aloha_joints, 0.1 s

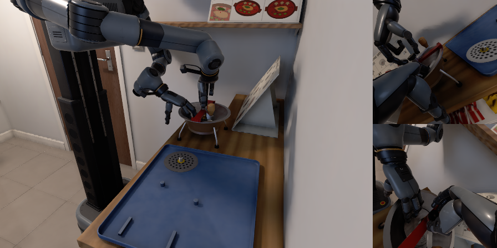R joints 74 23 -78 70 114 -61 -68, 530 95 150, 0 0 -100, -47 88 0, 35, tips 17 21 123, 26 73 124, 6 73 124, -13 40 67. L joints 12 31 -68 108 -25 -82 92, 442 57 57, 17 4 -98, -95 -26 -17, 96, tips 17 13 122, 29 -107 123, 6 -107 125, -18 -107 121. Torso joints 823. Base. Camera 901 -637 467, -47 76 -45, 85 52 -1
[0.208, 0.533, -1.187, 1.885, -0.443, -1.435, 1.612, 1.00, 0.017, 0.013, 0.122, 0.029, -0.107, 0.123, 0.006, -0.107, 0.125, -0.018, -0.107, 0.121, 1.294, 0.398, -1.363, 1.227, 1.998, -1.068, -1.191, 0.36, 0.017, 0.021, 0.123, 0.026, 0.073, 0.124, 0.006, 0.073, 0.124, -0.013, 0.040, 0.067, 0.823, 0.000, 0.000, 0.000]

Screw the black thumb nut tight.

[0.209, 0.530, -1.179, 1.876, -0.404, -1.428, 1.599, 1.00, 0.017, 0.013, 0.122, 0.029, -0.107, 0.123, 0.006, -0.101, 0.126, -0.018, -0.107, 0.121, 1.295, 0.338, -1.334, 1.125, 2.014, -1.174, -1.327, 0.29, 0.017, 0.025, 0.123, 0.026, 0.070, 0.124, 0.006, 0.068, 0.124, -0.013, 0.040, 0.066, 0.822, 0.000, 0.000, 0.000]
